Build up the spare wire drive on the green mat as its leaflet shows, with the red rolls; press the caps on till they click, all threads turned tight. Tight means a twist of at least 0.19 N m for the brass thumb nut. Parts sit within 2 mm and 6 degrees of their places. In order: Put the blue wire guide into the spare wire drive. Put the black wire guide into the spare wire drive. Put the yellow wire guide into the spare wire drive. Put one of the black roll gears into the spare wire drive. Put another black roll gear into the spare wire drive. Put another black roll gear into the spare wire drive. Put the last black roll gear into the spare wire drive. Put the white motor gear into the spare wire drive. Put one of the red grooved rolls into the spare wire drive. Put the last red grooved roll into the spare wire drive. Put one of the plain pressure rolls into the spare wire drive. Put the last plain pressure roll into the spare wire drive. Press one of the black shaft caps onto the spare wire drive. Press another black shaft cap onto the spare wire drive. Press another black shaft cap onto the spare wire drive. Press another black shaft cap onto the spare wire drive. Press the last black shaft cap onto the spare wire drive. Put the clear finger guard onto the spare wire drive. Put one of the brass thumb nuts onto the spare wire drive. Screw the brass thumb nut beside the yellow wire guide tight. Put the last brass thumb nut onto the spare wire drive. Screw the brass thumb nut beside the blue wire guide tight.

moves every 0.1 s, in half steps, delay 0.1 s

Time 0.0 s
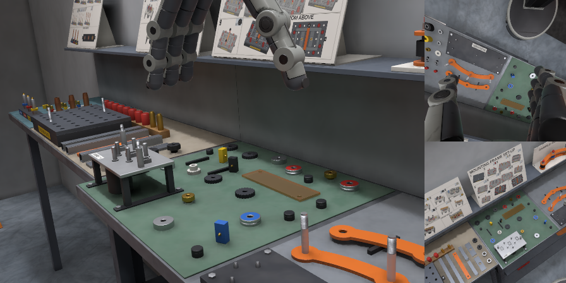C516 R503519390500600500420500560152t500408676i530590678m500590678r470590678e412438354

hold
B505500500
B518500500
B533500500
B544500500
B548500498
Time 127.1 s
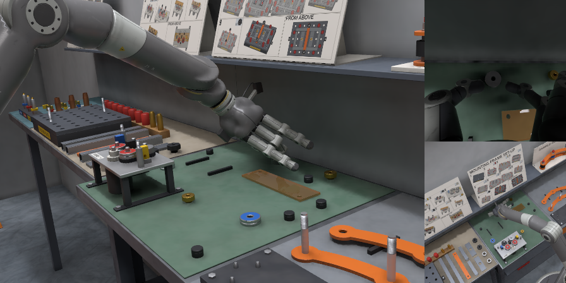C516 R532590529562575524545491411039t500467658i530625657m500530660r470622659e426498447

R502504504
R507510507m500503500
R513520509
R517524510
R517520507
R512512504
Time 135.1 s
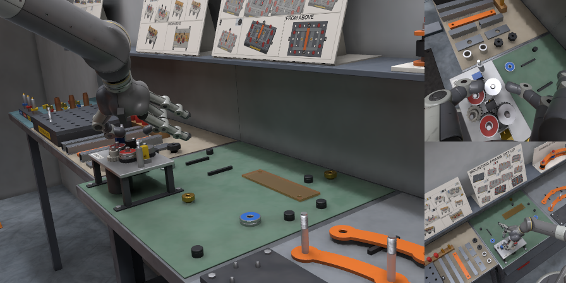C516 R450567518500578563600498503040t500467658i530624657m500530661r470620661e390473406

R558498530492512501500r500505496e597518486
R561514539490512500500e610528498
R560528546493512500500r500502498e599532517
R552538550494514498500e577532536
R546546556494514498500
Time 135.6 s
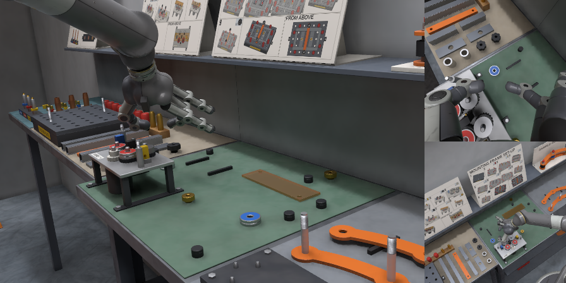C516 R465568526504582556600499494040t500467658i530625657m500530661r470625657e415479406

R543552561494514498500
R542556565494514498500
R542554568496514499500
R545546567493516500500
R549536568490516500500
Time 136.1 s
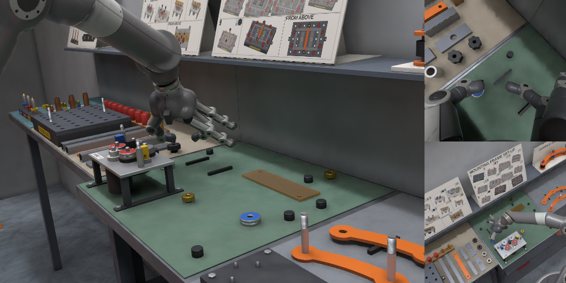C516 R477582543510586550598499481040t500467658i530625657m500530661r470625657e430490424

R547522561487514501500
R544508549487510501500
R533498534492508501500
R519500521494506501500
R510500510
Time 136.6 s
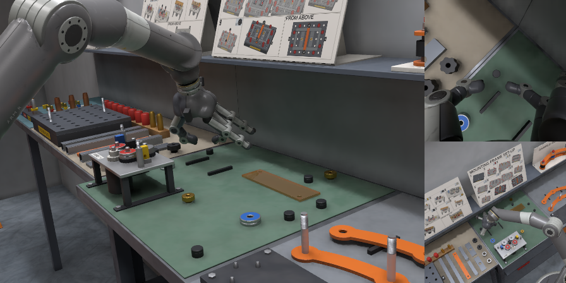C516 R490588557513591539595499470040t500467658i530625657m500530661r470625657e436503444

hold
hold
hold
hold
R500506503t500506499m500494499
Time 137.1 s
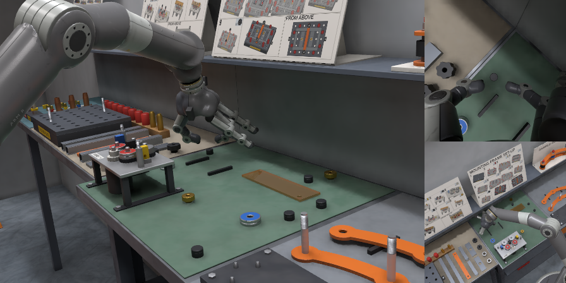C516 R491588558514591538595499469040t500467658i530625657m500530661r470625657e436505446

R503512507
R505524514
R505530516t500503500m500497500
R503526512t500502500
R501516508t500500499i500499501m500496499r500499501
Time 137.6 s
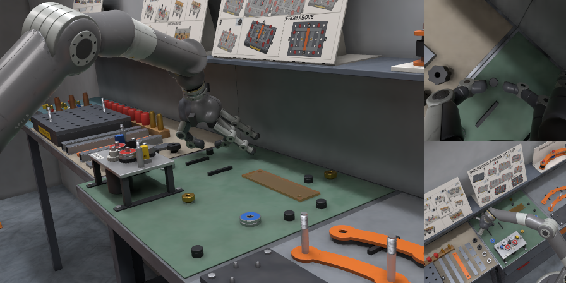C516 R492593561513592538595499469028t500473658i530625657m500524660r470625657e437508449

R500508503t500501500i500499500m500499500r500500499
Rt500501499i500499501m500496498r500499501
Rt500501500i500501499m500501500r500501499
Rt500501500i500504496
Rt500504500i500502498m500497501
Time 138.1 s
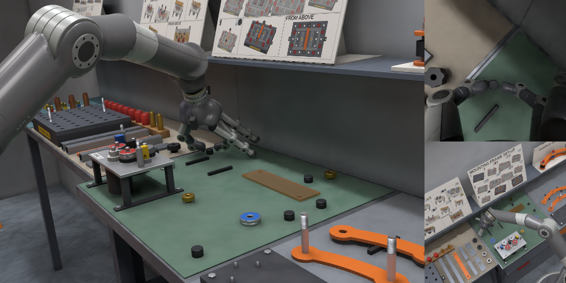C516 R492595562514591538595499469025t500474658i530623659m500522659r470624657e438509450

Rt500505500i500502498
Rt500505500
Rt500504500m500495500
Rt500503500m500495500
Rt500503500m500495500
Rt500504500m500495500
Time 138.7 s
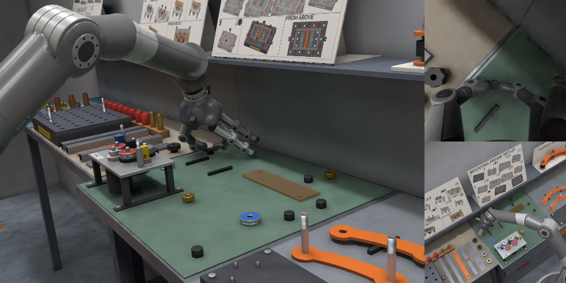C516 R492595562514591538595499469013t500479658i530622659m500516660r470625657e438509450

Rt500501499i500502498m500497499r500499501
Rt500504497i500499501m500492495r500494505
Rt500507495i500495504m500487492r500493506
Ri500492506r500492506
R499500502t500509495i500491507m500486492r500492506
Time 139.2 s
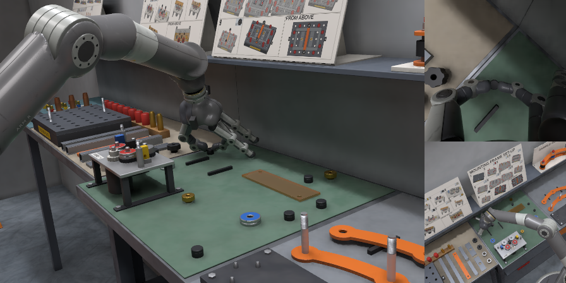C516 R492595562514591538595499469012t500480658i530618662m500515660r470620661e438509450

R499498502i500492506r500492506
R499494502i500492505r500492506
R500492500i500495503r500492506e506502495
R498488499i500496502r500492505
R496482492i500494503r500492505
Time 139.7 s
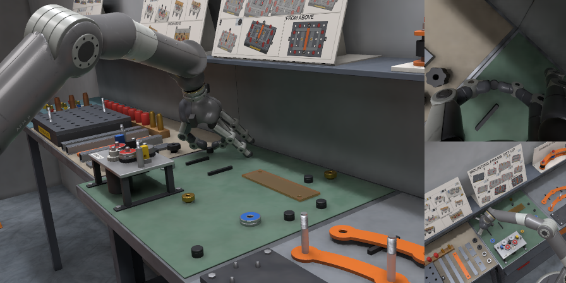C516 R492593562514591538595498469012t500480658i530607671m500515660r470612667e438509450

R484478474500498500500r500492505
R474478451500496500500i500494503r500492505
R465474433500494500500i500494503r500492505
R455470423499492502500
R451462418499492502500i500496502r500496502
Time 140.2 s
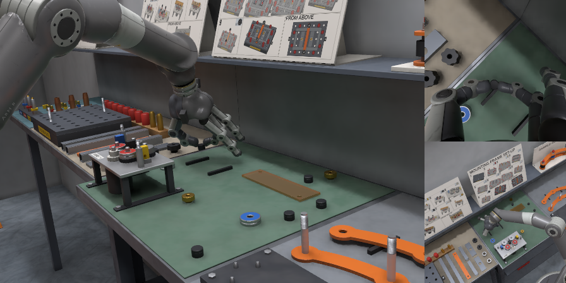C516 R485587550513591539596498472012t500480658i530598675m500515660r470600674e434499440

R451456418499490502500
R451452418499488502500e455448425
R453452419499488502500e449454428
R454450420499488502500i500498500m500486493r500499500e438458435
R450450422498486503500e428460443
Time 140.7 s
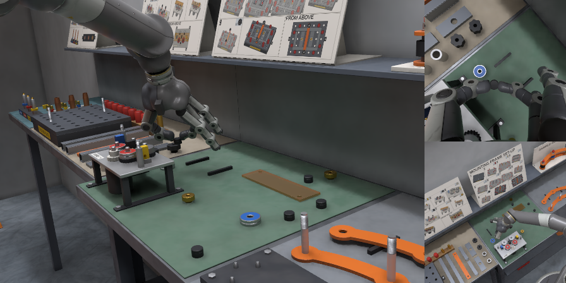C516 R472575527510591540598498482012t500480658i530596676m500515660r470597676e420483420

R452452420498484503500e419464451
R455458423499484502500r500499500e411470463
R461470432499484502500
R466482445498486503500
R477496466498490503500
